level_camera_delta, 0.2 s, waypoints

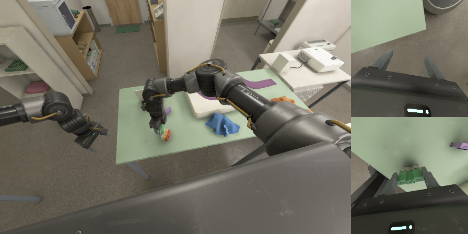R -93 662 372, -1 100 0, 31 0 95, 61. L -388 625 262, 0 100 0, -31 0 -95, 84. Base. Head -14 56. Camera 1544, 0 83 56, 100 0 0

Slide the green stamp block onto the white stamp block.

R500509500500501500491 L500500500 B500500500 E501500
